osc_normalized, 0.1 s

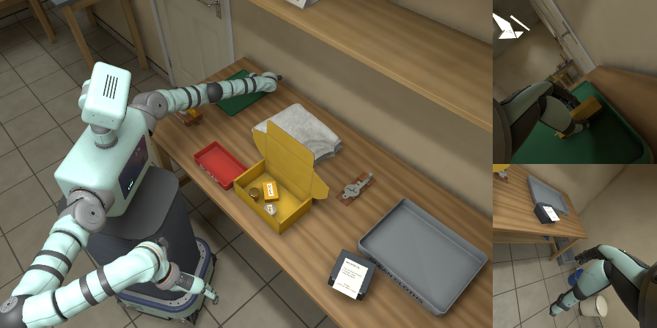R 445 -339 285, -1 0 -100, 100 0 -1, 81, tips 13 -10 103, 18 89 104, 3 90 105. L 297 800 27, -18 35 -92, 81 -48 -34, 26, tips 13 -18 105, 17 -56 106, 3 -57 106. Base. Camera 702 -630 1269, -19 59 -78, 96 26 -4

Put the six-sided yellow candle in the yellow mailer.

[0.002, 0.000, -0.001, 0.000, 0.000, 0.000, -1.00, 0.000, 0.000, 0.000, 0.000, 0.000, 0.000, 0.000, 0.000, 0.000, -0.003, -0.002, 0.013, 0.000, 0.000, 0.000, 0.76, 0.000, -0.009, 0.000, 0.000, 0.011, -0.001, -0.002, 0.009, -0.002, 0.000, 0.000, 0.000]
